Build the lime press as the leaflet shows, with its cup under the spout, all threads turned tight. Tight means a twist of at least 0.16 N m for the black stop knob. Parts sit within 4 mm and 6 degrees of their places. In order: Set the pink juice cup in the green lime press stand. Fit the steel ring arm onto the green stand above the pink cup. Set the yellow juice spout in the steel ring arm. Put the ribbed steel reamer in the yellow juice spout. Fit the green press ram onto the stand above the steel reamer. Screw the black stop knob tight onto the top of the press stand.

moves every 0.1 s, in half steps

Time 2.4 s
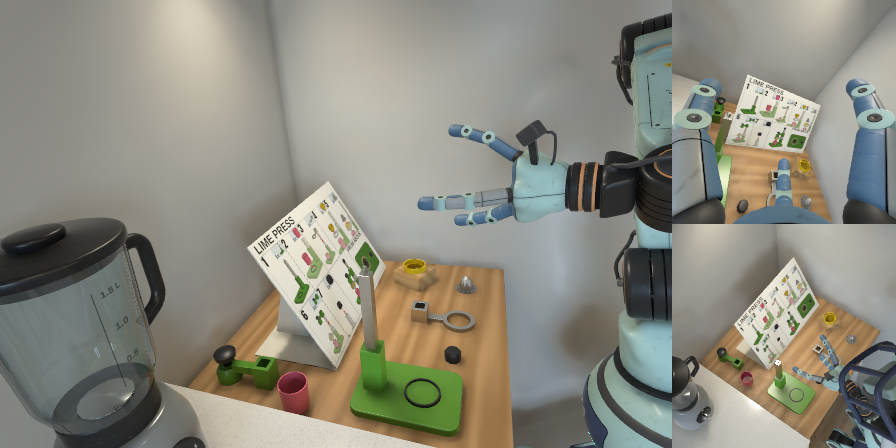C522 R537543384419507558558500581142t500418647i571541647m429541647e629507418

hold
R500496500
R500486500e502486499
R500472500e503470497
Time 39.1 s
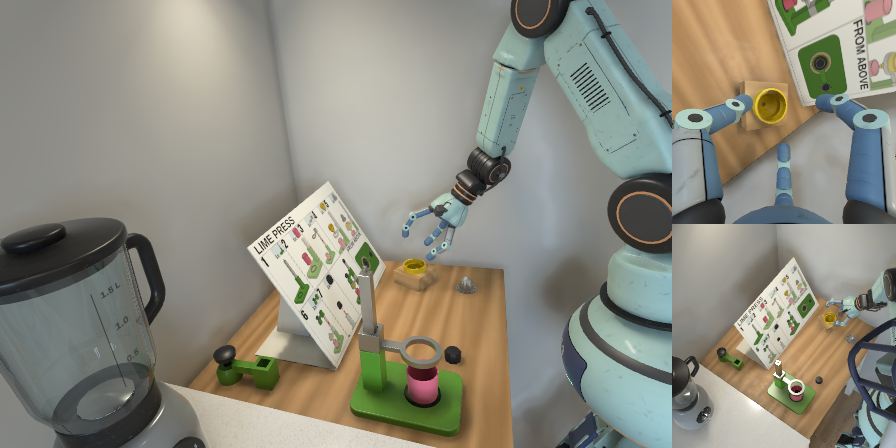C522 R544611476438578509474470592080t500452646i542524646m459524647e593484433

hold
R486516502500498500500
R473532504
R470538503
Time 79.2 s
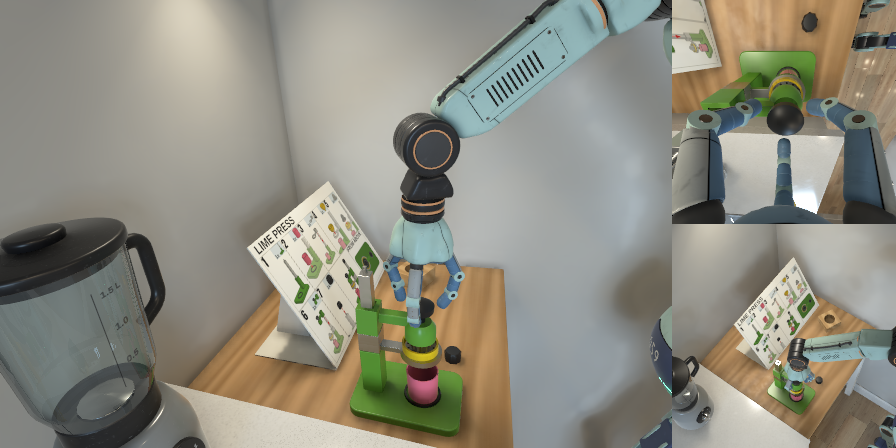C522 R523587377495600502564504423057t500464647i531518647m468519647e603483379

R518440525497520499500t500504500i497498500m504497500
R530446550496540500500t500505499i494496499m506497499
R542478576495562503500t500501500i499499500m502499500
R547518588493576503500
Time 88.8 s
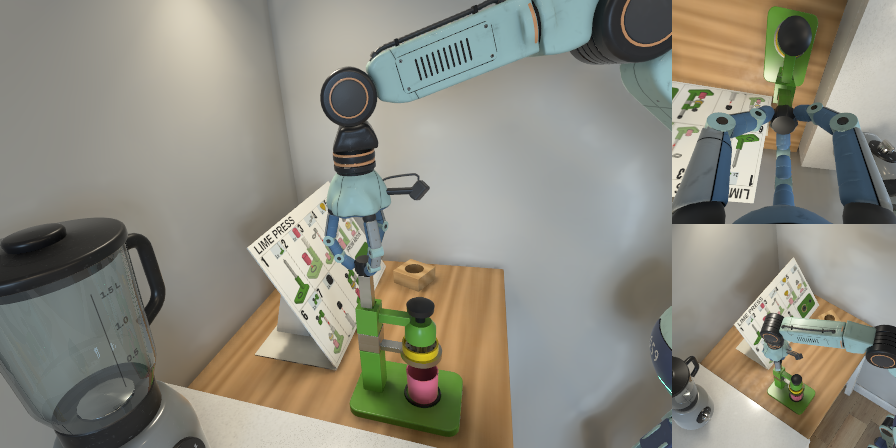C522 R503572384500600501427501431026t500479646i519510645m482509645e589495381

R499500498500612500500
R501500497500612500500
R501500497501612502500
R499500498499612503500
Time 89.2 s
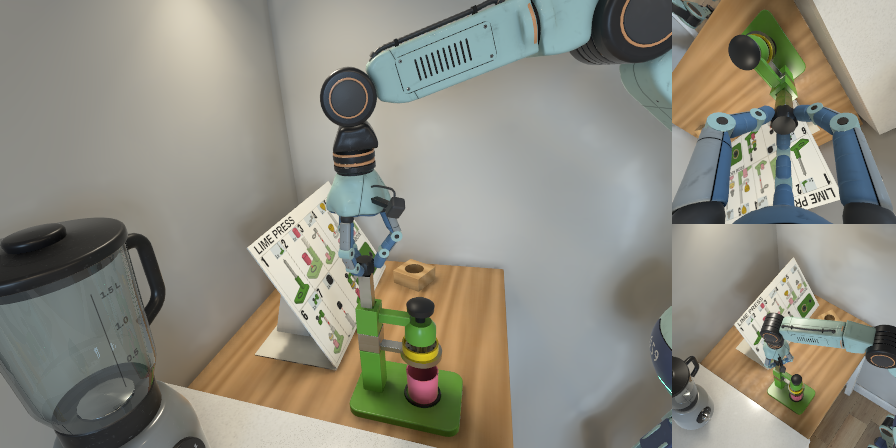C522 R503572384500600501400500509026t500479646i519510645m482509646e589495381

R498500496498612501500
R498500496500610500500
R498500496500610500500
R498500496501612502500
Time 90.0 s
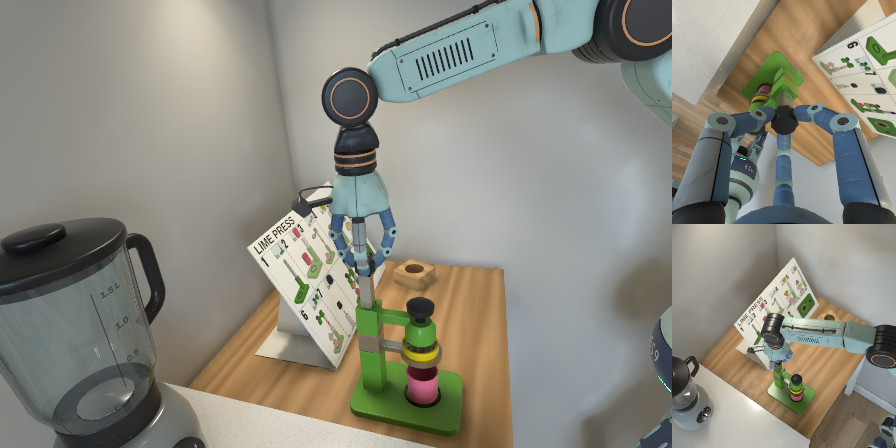C522 R503572384500600500522500598026t500480645i519510646m482510646e589495381

R497500499500612500500
R497500499501612502500
R497500499501612502500
R497500499500606500500
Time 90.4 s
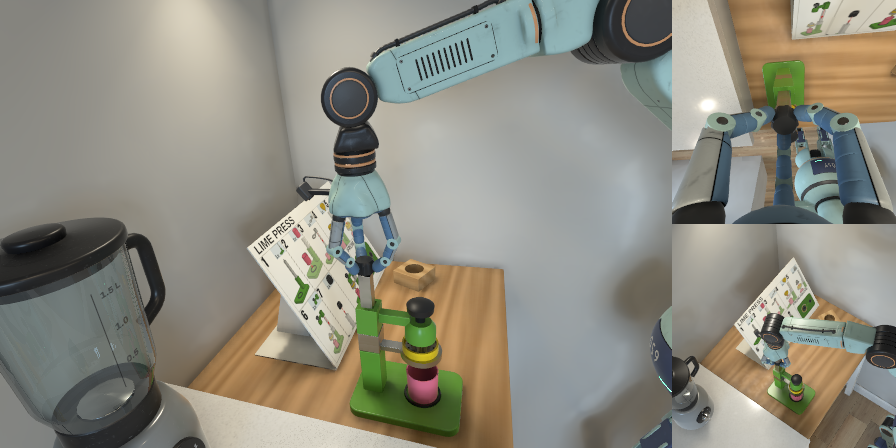C522 R503572384500600501587499549026t500480645i519510646m482510646e589495381

R497500499500566500500
R500500500500522500500
R500500500
hold
Rt500511495i485491492m514492493
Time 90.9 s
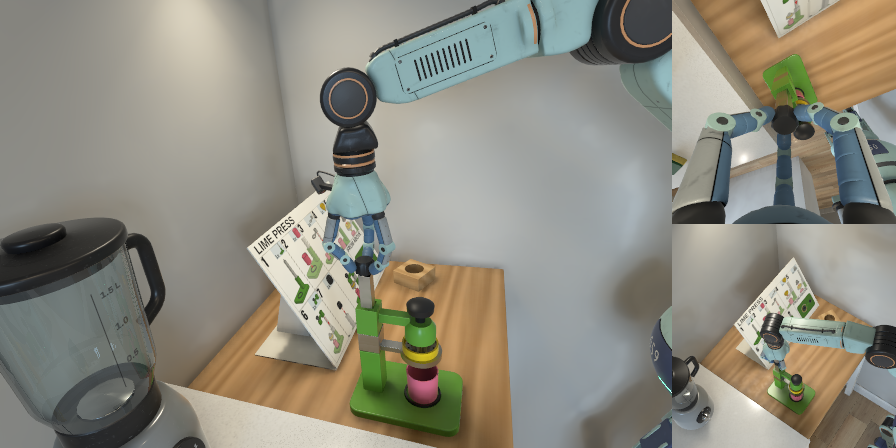C522 R503572384501600500598499522026t500480645i519510646m482510646e589495381

R500500500501498502500t500504499i495497498m505497498
R500500500501488502500t500499500i501500500m499501500
R498500501500448500500t500497500i502501500m498501500
R498500501499406498500
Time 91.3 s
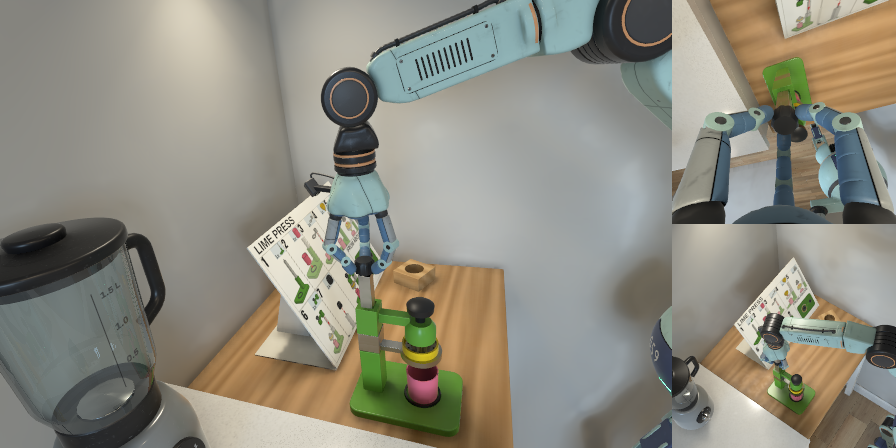C522 R503572384500600500588500547030t500477646i521512646m480511646e589495381

R500500500500386500500t500499500i501500500
R500500500500382500500
R500500500500382500500m500501500
R500502500500382500500m501501500
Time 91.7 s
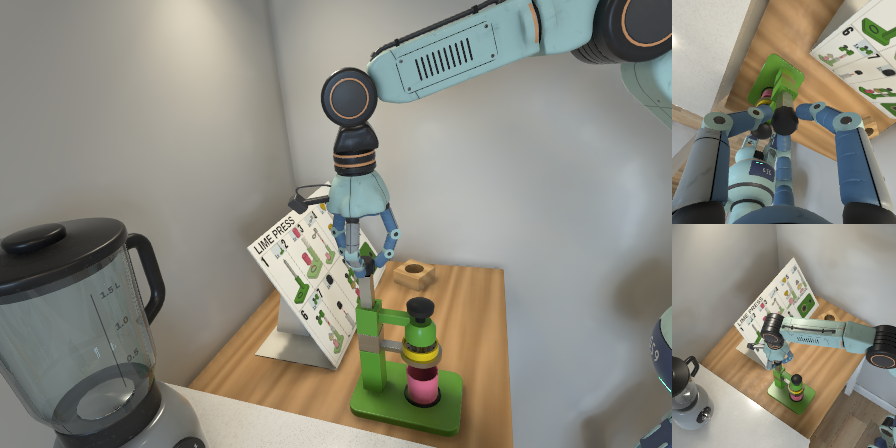C522 R503572384500600500519500598032t500477646i521512646m479512646e589495381

R500500500500384500500
R500500500500380500500
R500500500502382499500
R500500500502382499500
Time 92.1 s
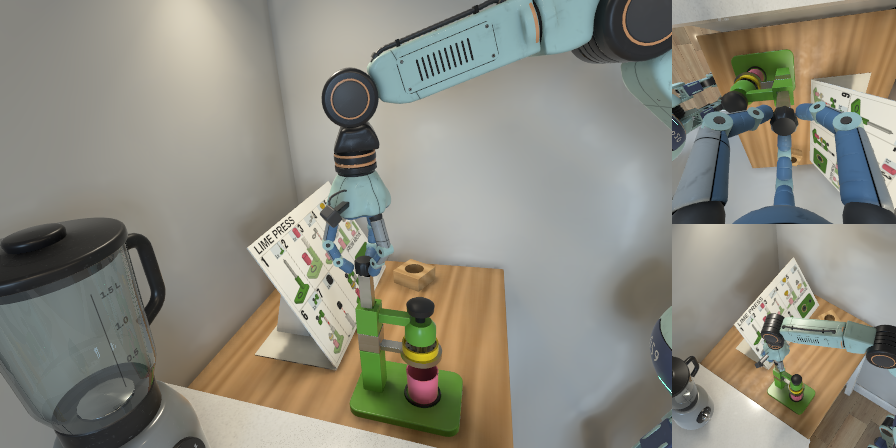C522 R503572384500600501436499577032t500477646i521512646m480513646e589495381

R499500498499382498500
R498500501499382498500
R498500501500382500500
R500500500500382500500
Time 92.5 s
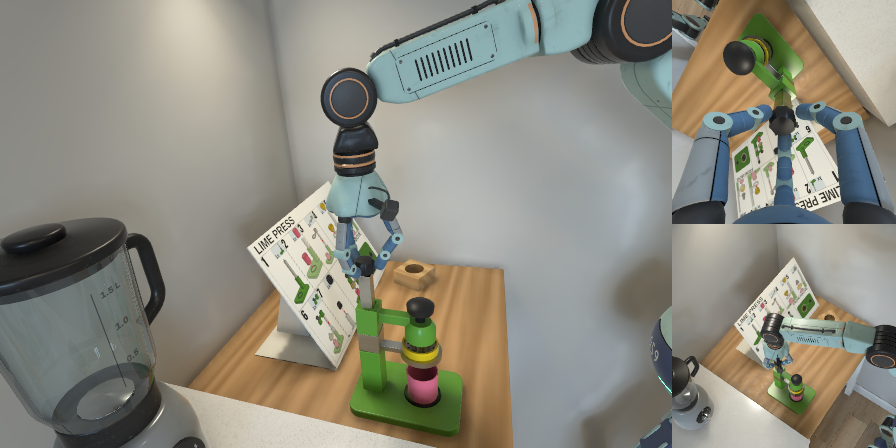C522 R503572384500600500400500498032t500476646i521512646m480513646e589495381

R500500500502382499500
R500500500502380499500
R500500500499382498500
R500500500499382498500t500501499
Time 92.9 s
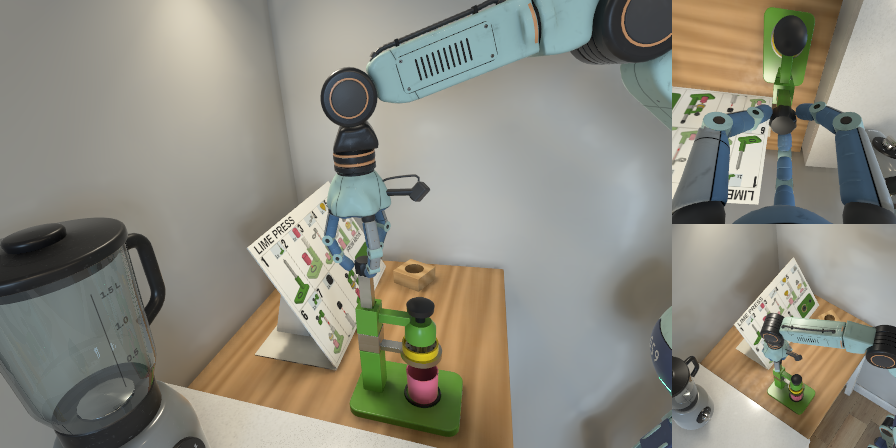C522 R503572384500600500439500421032t500476646i521512646m480513646e589495381

R500500500500384500500
R500500500500382500500
R500500500500382500500
R499500498502382499500
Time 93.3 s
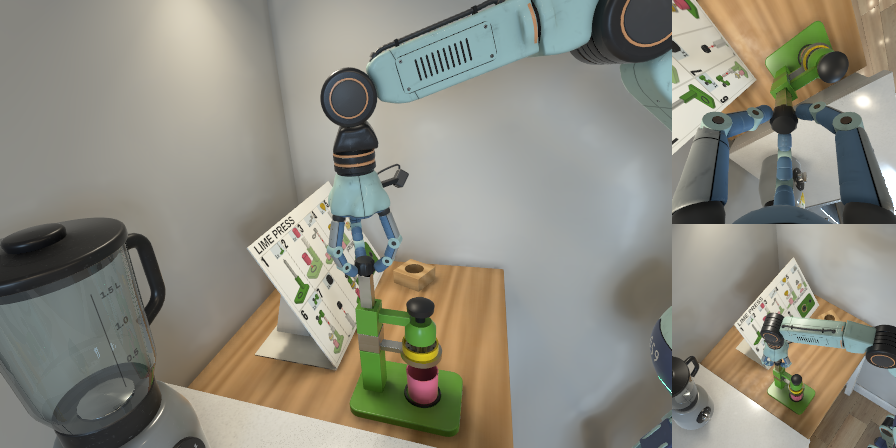C522 R503572384500600500524500403032t500477645i521512646m480513646e589495381

R500500500502382499500
R500500500500382500500
R500500500500382500500t500500501m499500500
R500500500500392500500t500498501i501501500m498500500
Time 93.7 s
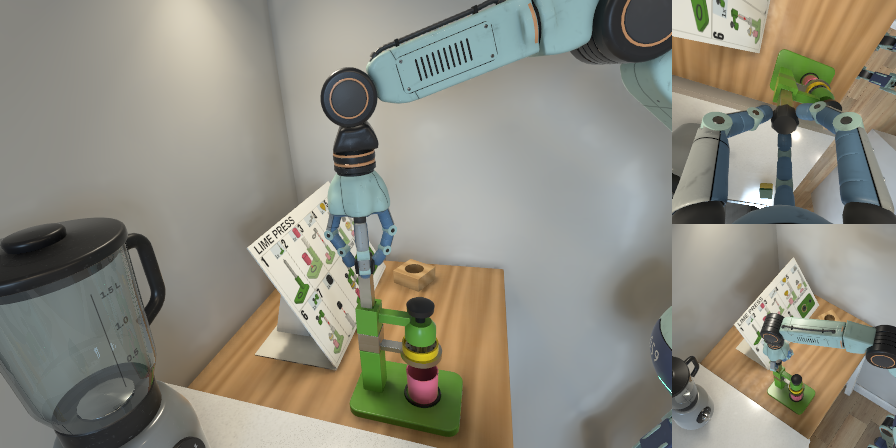C522 R503572384500600501590500457032t500476646i522512646m480513646e589495381

R500500500500432500500
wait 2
R500500500500500500500t500499500m499501500
Rt500499501i500501501
Rt500503501i497499501m503498501
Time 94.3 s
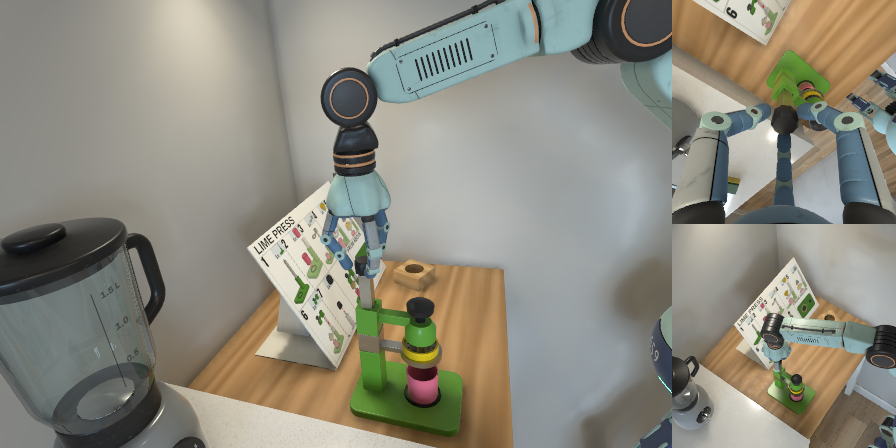C522 R503572384500600500597500476036t500474646i523513647m478513646e589495381

R500500500500502500500
R500500500500512500500t500505500i495497500m504498500
R500500500500554500500t500503499i497498499m503498499
R500502500500596500500t500507497i490494496m509495496
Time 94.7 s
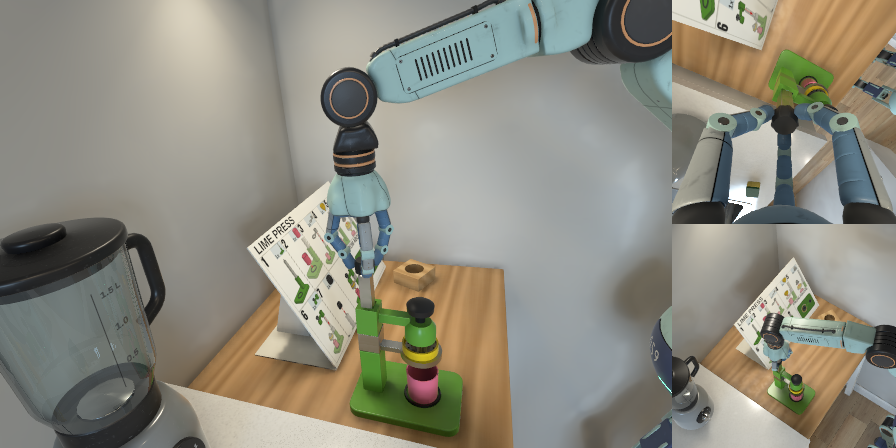C522 R503572384500600500586500449028t500479647i520510647m481511647e589495381

R500502500500614500500t500512494i483492491m516490491
R499500498500616500500t500517492i477489487m520487488
R499500498500616500500
R499498498500618500500m519489489
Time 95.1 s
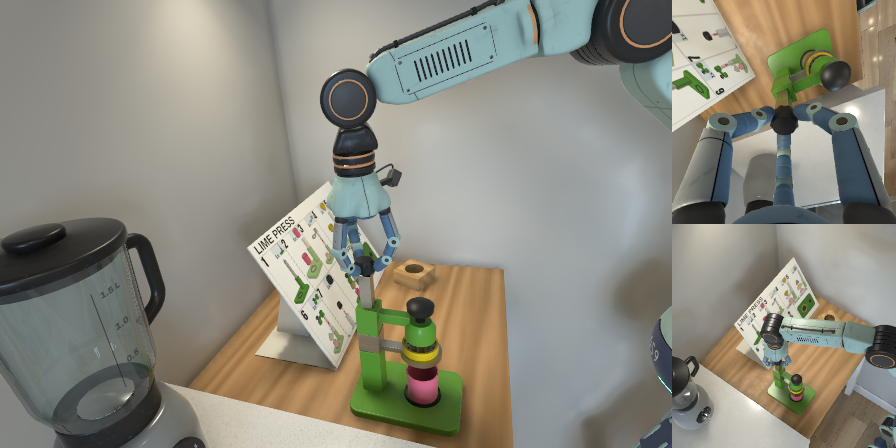C522 R503572384501600501516500401025t500480646i519510646m483510646e589496381

R499498498501620502500
R501500497501618502500
R501498497498616501500
R499498498498618501500
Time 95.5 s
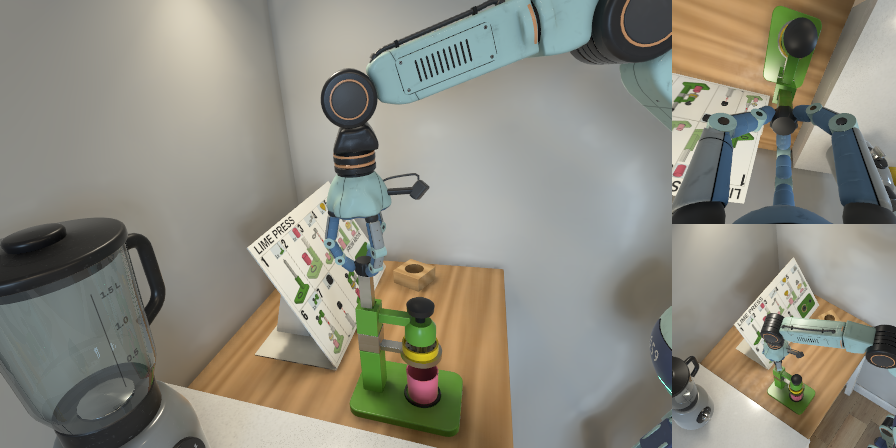C522 R503572384500600500433501426025t500480646i518510646m482509646e589495381

R499498498500620500500
R499498498500618500500
R499500498501616502500
R499498498501618502500i480490489
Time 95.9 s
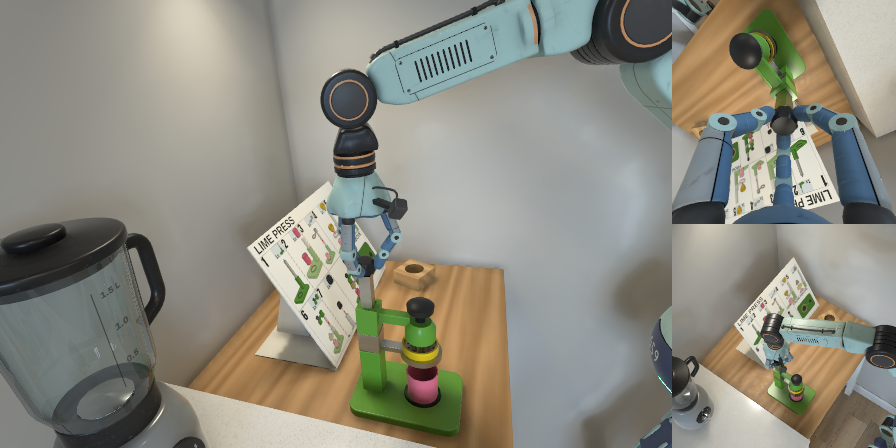C522 R503572384501600501400500507025t500480646i518510646m482510646e589495381

R499498498499618503500
R499500498499618503500
R499498498500618500500
R497498499500618500500
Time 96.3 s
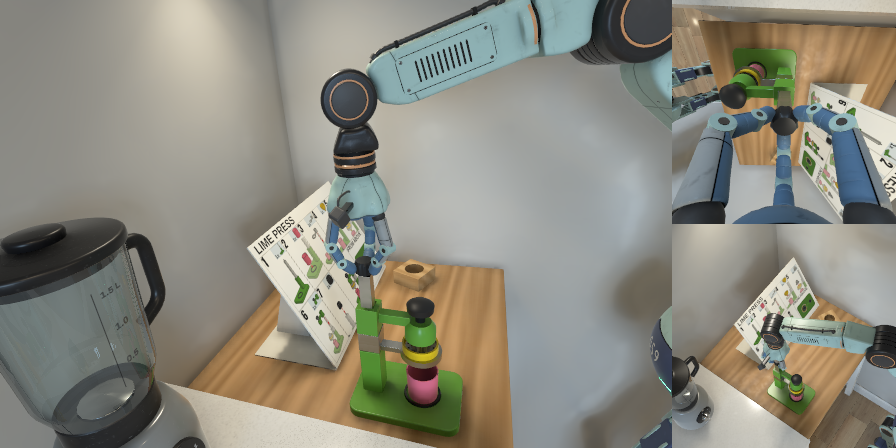C522 R503572384501600501442500582025t500480646i518510646m482510646e589495381

R497500499501618502500
R499500498501620502500
R499498498499620503500
R497498499499618503500
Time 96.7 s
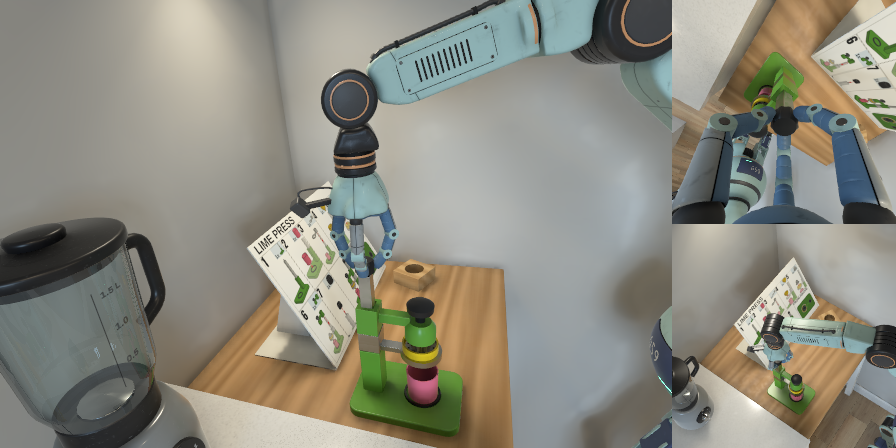C522 R503572384500600500528500596025t500481646i518511646m482510646e589495381

R500500500500618500500
R500500500500620500500
R500500500500618500500
R500498500500610500500
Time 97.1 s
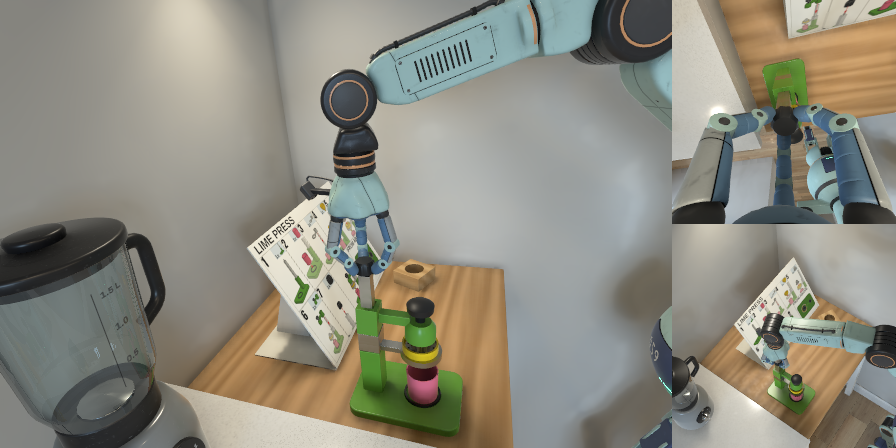C522 R503573384500600500592500539025t500481646i518511646m482510646e589495381

R499498498500568500500
R499500498500524500500
Rt500512494i483490490m517490490
Rt500514493i481489489m519489489
Rt500511495i484491492m516491492
R500498500500498500500t500504499i494497498m505497498
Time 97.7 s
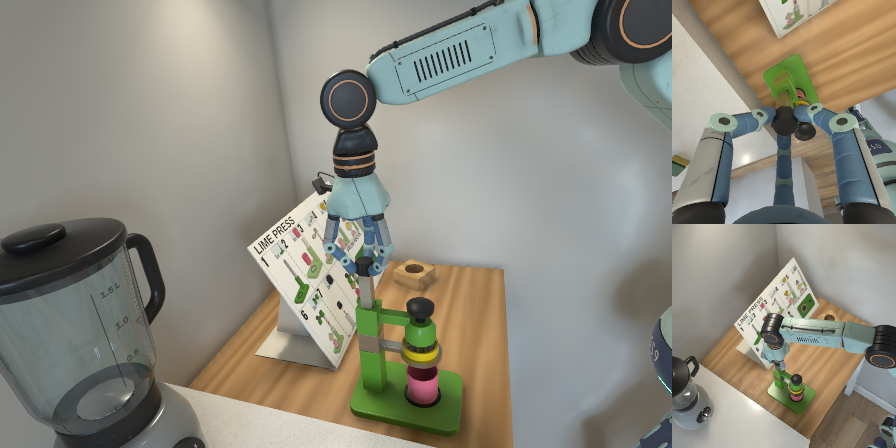C522 R503573384500600500598499520025t500481646i518511646m482510646e589496381

R500498500500488500500t500499500i501500500m499500500
R500500500500448500500t500497500i502501500m497502500
R500500500500404500500t500496500i503501500m497502500
R500500500500386500500t500497500
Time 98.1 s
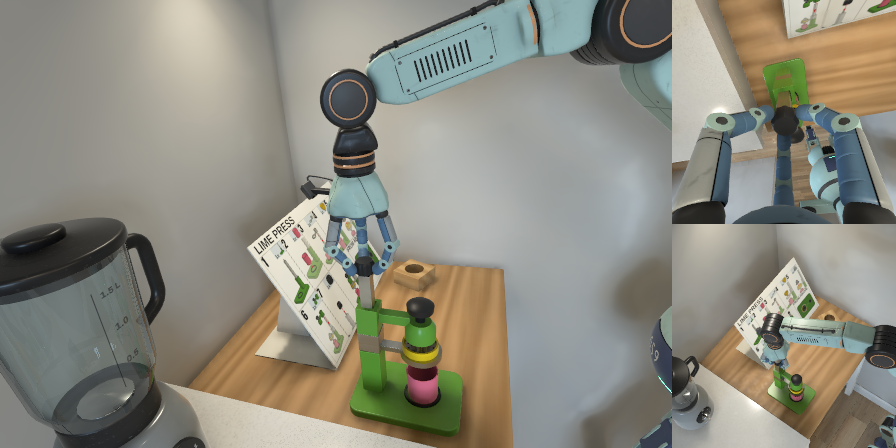C522 R503572384500600500583500556031t500477646i521513647m479512646e589495381

R500500500500384500500
R500500500500380500500t500499500
R500500500500382500500t500499500
R500500500500382500500t500498500i501501500m499501500
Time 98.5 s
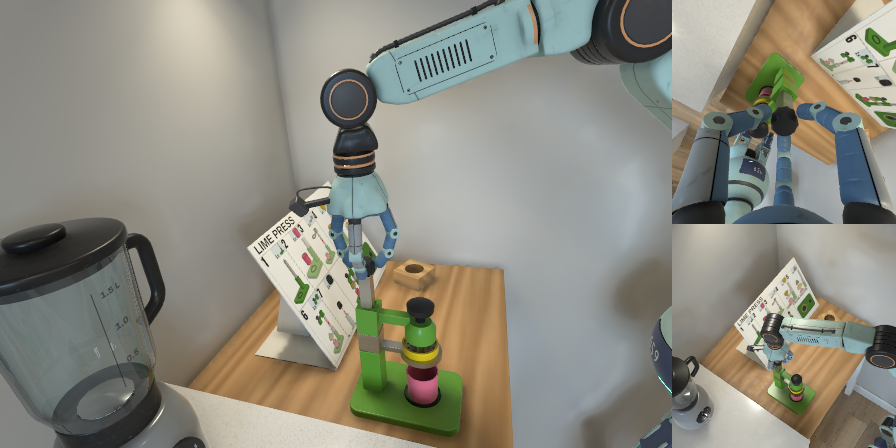C522 R503572384500600500509500600034t500475646i522513647m478513646e589495381

R500500500500382500500
R500500500500382500500
R500500500502380499500
R500500500502384499500
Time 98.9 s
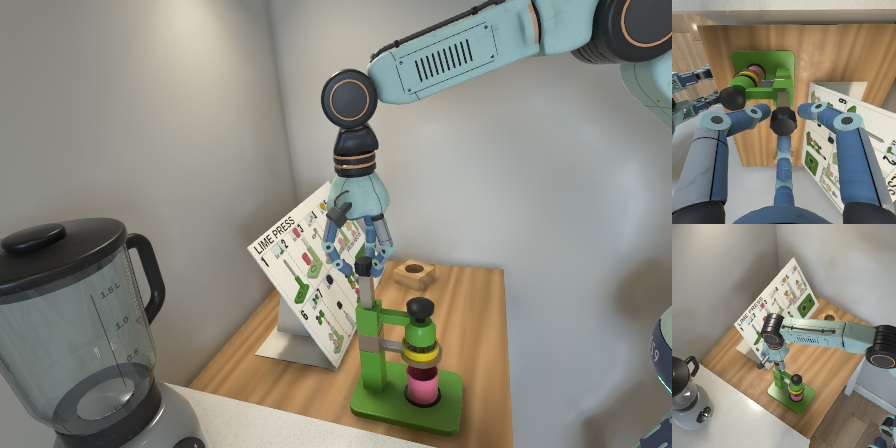C522 R503572384500600501428500570037t500474646i523513647m477513646e589495381

R500500500499382498500
R500500500499380498500
R500500500500382500500
R500500500500382500500
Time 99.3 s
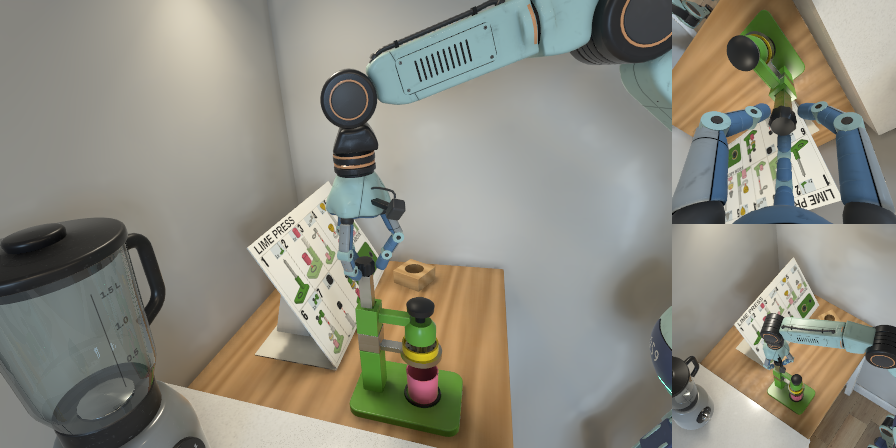C522 R503572384500600500401500487037t500474646i523513647m477513646e589495381

R500500500500382500500
R500500500502380499500
R500500500502380499500
R500500500499384498500
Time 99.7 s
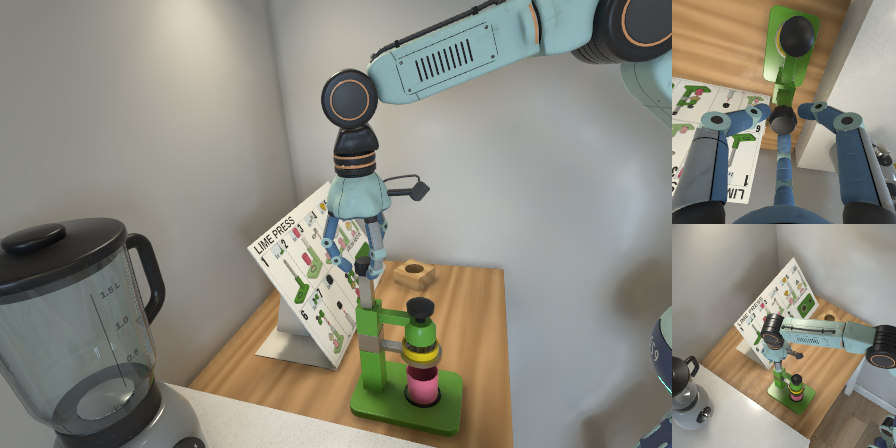C522 R503572384500600501447501415037t500474646i523513647m477513646e589495381

R500500500499382498500
R500500500500382500500
R500500500500382500500
R500500500500380500500
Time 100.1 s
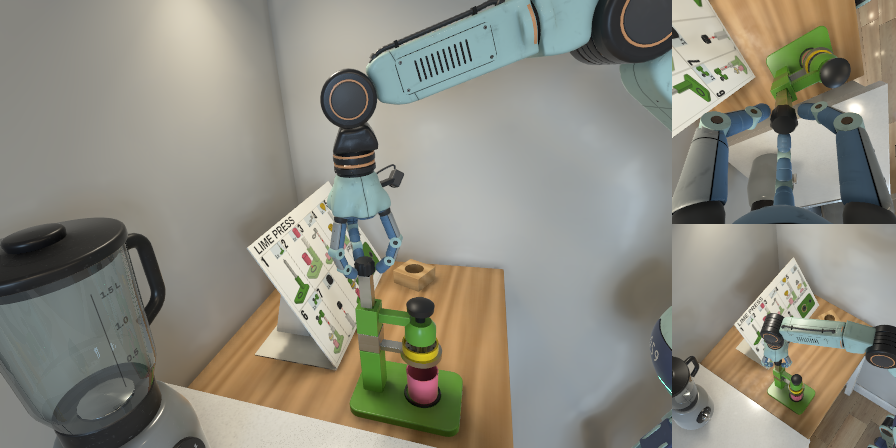C522 R503572384500600500534500406037t500474646i523513647m477513646e589495381

R500500500500382500500
R500500500500382500500
R500500500500390500500
R500500500500432500500
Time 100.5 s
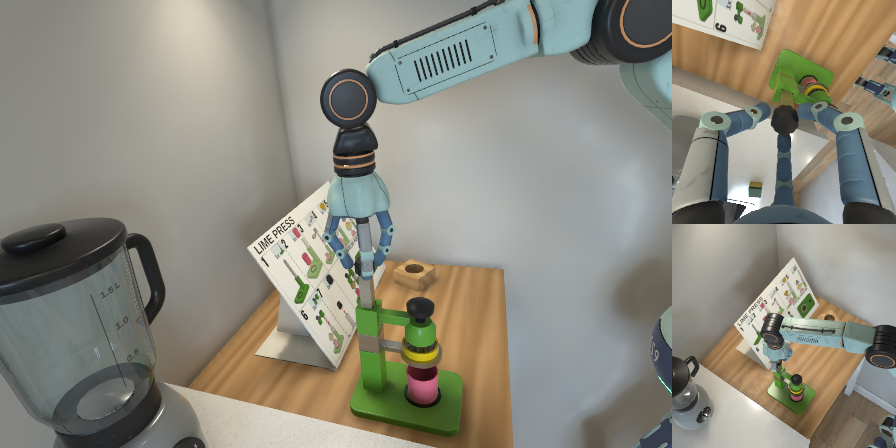C522 R503572384500600500594500465037t500474646i523513647m477513646e589495381

R500500500500476500500
hold
hold
R500500500500502500500t500504500i495497500m504497500
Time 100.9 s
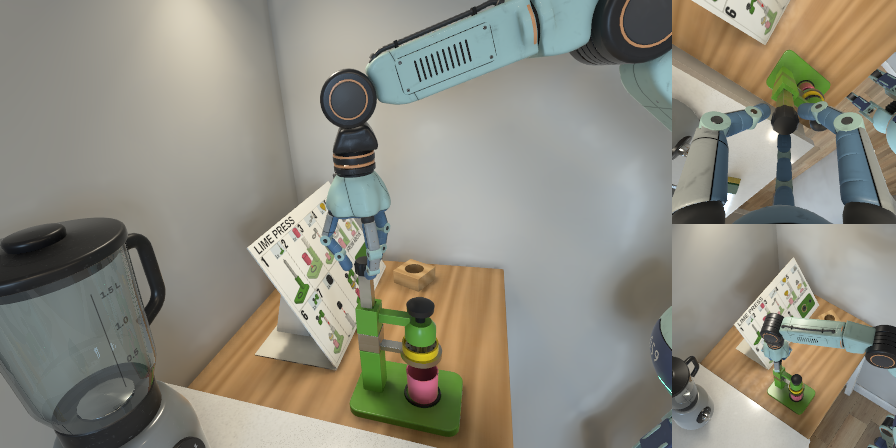C522 R503572384500600500597500476037t500474646i523513647m477513646e589495381

R500500500500512500500
R500500500500554500500t500504501i495497500m504498500
R500500500500596500500t500502500i499499499m501499500
R499500498500614500500t500503499i493496497m505497498
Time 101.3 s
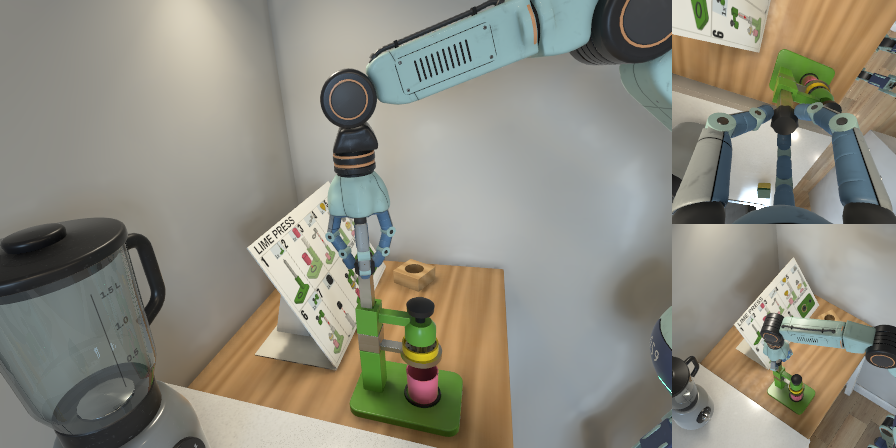C522 R503572384500600500580500441029t500478647i520511647m481512647e589495381

R499500498500618500500t500509495i485493492m513492493
R499500498501620502500t500515492i477489487m520488488
R500500500501620502500
R500498500500618500500
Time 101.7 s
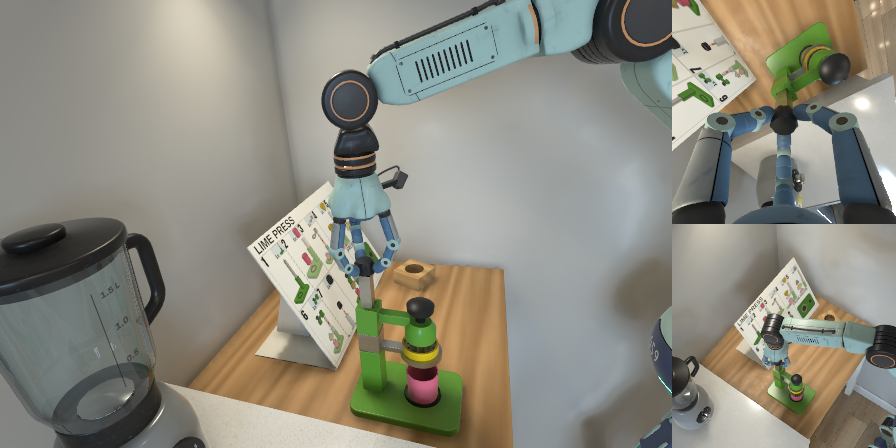C522 R503573384500600501504501400025t500479645i519509646m483510645e589495381

R499498498500618500500m518490490
R499498498500618500500i479490489
R499498498498618501500t500515493
R499498498498618501500
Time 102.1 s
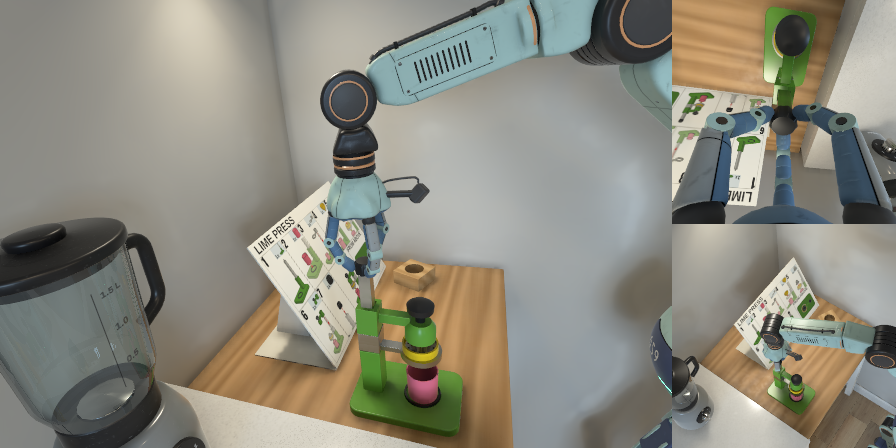C522 R503573384500600500425501434025t500479645i518509646m482509645e589495381

R499498498500618500500
R499498498500618500500
R501498497501620502500
R501498497501620502500
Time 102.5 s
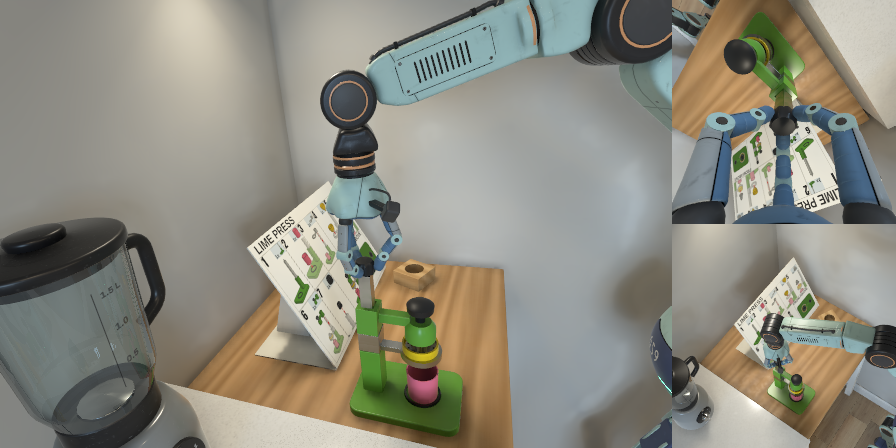C522 R503573384500600501402500518025t500479645i517510646m482509645e589495381

R499498498500618500500
R499498498498618501500i481488489m520491489
R499498498499618503500
R499498498501618502500
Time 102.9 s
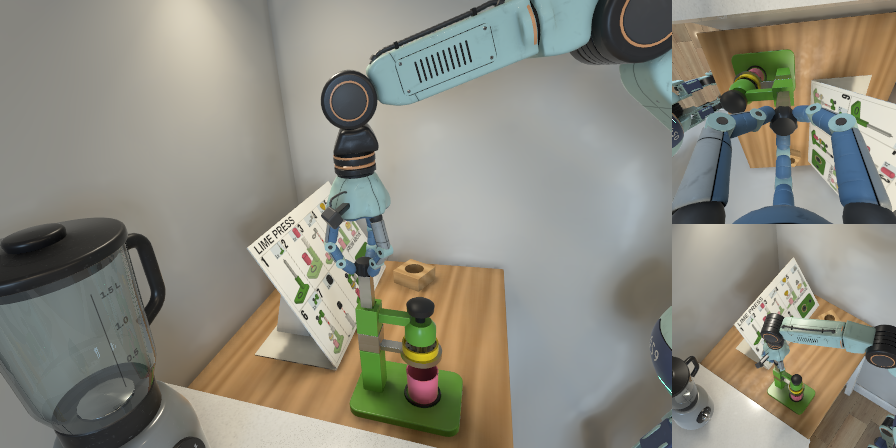C522 R503573384500600500452500588025t500479645i518510646m482510646e589495381

R499498498500618500500
R499498498500620500500
R499498498501620502500
R499498498501620502500
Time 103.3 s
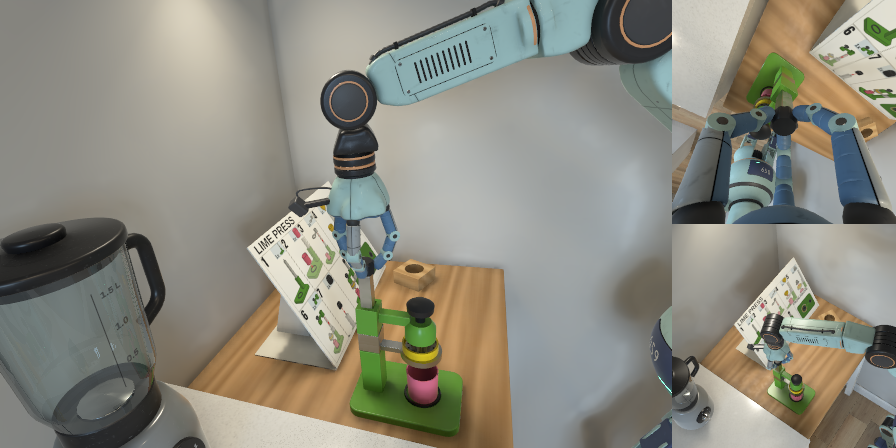C522 R503573384501600501539499592025t500480645i518510646m482510646e589495381

R499498498499618503500
R499500498498618501500
R499498498500612500500
R497498499500570500500
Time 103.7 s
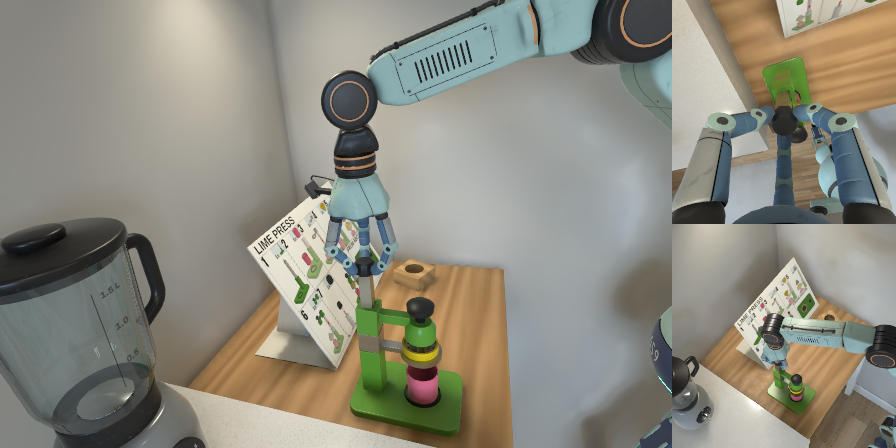C522 R503573384501600500596499529025t500480645i518509646m483510645e589495381

hold
hold
hold
Rt500507497i489494495m510494495
R499498498500488500500t500499500i499500500m501500500
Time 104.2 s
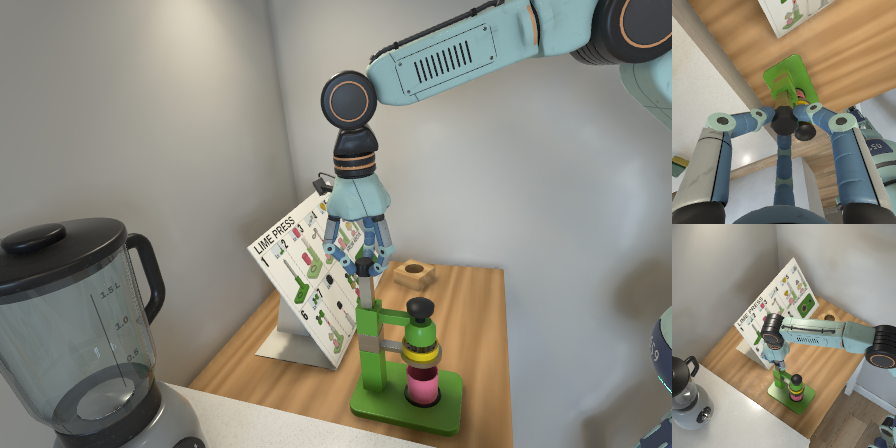C522 R503573384500600500598499519025t500480645i519510646m483511645e589495381

R499498498500446500500t500498500i502501500m498501500
R500500500500402500500t500497500i502501500m498502500
R500500500500384500500
R500500500500382500500t500499500m499501500
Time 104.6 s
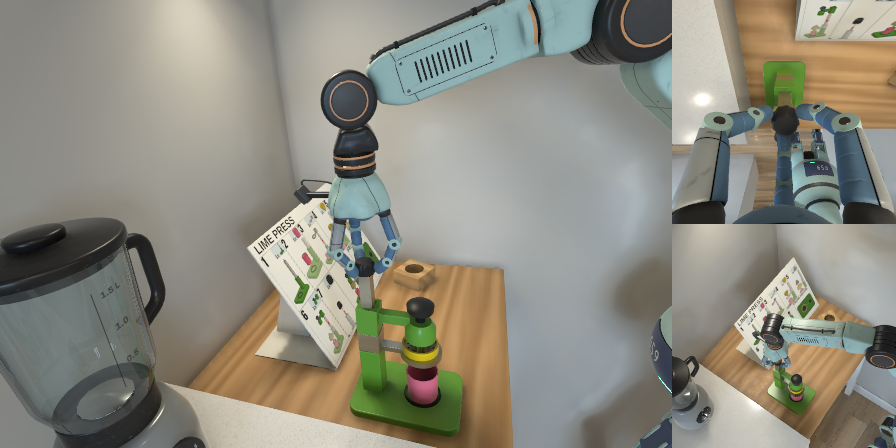C522 R503573384500600500569499572032t500477645i521512647m480512646e589495381

R500500500500384500500
R500500500500382500500i502500500
R500500500500382500500t500499500m499500500
R498500501500382500500
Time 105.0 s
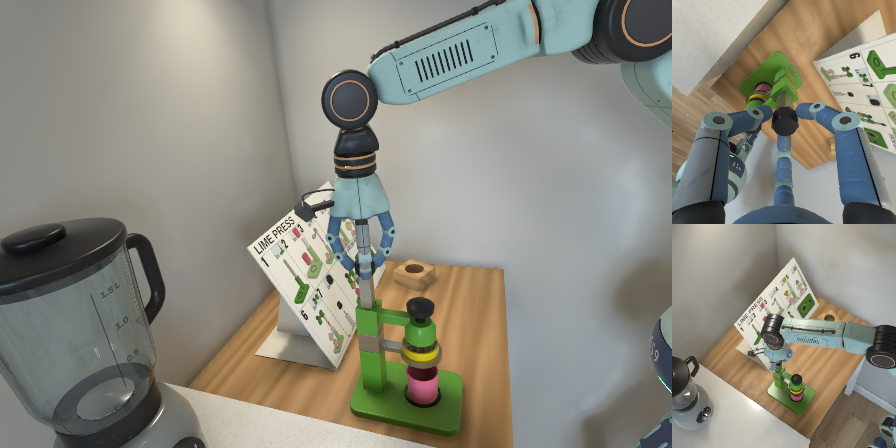C522 R503573384500600500488500599033t500476645i523512647m479512646e589495381

R498500501500380500500
R500500500502382499500i500501499
R500500500502380499500
R500500500499382498500t500499501i500501500m499501500
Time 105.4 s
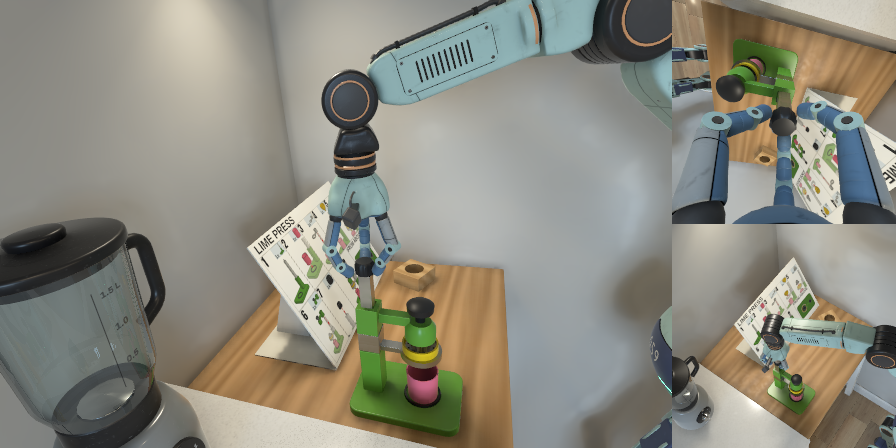C522 R503573384500600501415499552034t500476645i523512646m478512646e589495381

R501500502499382498500
R500500500500382500500t500499501
R500500500500382500500t500499500
R500500500502380499500t500499500
